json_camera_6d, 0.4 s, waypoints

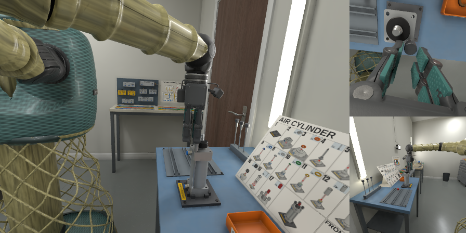R 50 52 475, -6 97 22, -3 22 -97, 26. Base. Camera 376, 6 -97 -22
{"arm": {"position": [0.050, 0.052, 0.475], "rotation": [0.998, 0.065, -0.021, -0.035, 0.223, -0.974], "gripper": 0.026}, "base": [0.000, 0.000, 0.000]}

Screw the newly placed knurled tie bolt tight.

{"arm": {"position": [0.055, 0.055, 0.463], "rotation": [0.726, -0.113, 0.678, 0.685, 0.203, -0.699], "gripper": 0.026}, "base": [0.000, 0.000, 0.000]}
